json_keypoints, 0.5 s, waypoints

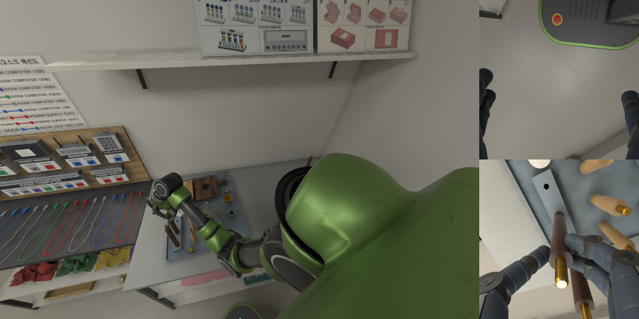R 590 -117 942, -1 0 -100, -75 -66 1, 13, tips 0 -16 145, 12 14 147, -12 14 146. L 74 221 742, 12 0 -99, -99 0 -12, 126, tips 0 75 145, 12 -74 147, -12 -74 147. Base. Head -47 41. Camera 89 -61 1616, 52 -55 -65, -73 -68 0
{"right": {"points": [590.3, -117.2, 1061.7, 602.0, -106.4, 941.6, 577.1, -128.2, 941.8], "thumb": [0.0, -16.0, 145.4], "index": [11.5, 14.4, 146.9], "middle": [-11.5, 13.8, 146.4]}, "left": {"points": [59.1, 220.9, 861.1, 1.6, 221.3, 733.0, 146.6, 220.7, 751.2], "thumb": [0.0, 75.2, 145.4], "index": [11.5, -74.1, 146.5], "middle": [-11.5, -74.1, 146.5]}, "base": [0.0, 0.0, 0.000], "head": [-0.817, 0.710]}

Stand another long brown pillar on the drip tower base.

{"right": {"points": [590.5, -117.9, 1088.8, 597.2, -111.4, 968.7, 582.2, -124.6, 968.8], "thumb": [0.0, -0.2, 138.8], "index": [11.5, 1.9, 142.0], "middle": [-11.5, 5.2, 142.7]}, "left": {"points": [59.3, 221.0, 861.2, 1.8, 221.3, 733.0, 146.7, 220.7, 751.2]}, "base": [-0.1, 0.2, 0.000]}
